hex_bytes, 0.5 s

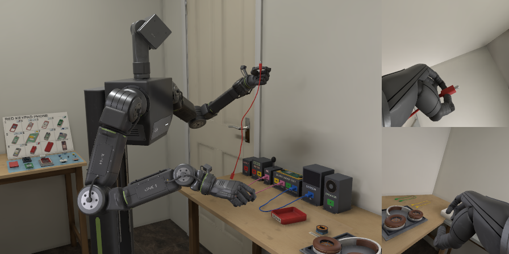R 160 419 998, 66 75 7, 62 -50 -60, 17, tips 14 18 90, 14 60 92, 6 37 62, -8 34 55, -18 33 50. L 291 39 1519, -22 -46 -86, -97 0 25, 2, tips 15 -28 90, 16 -46 91, 5 -38 52, -8 -37 46, -19 -35 43. Base. Camera 623, 0 18 98, 100 2 0

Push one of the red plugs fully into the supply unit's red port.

807802807800800800C928008008008008008008008008008008008008008008008017F87F4800800800FFE8008008008008008008008008008008008008008008007BC7F5780
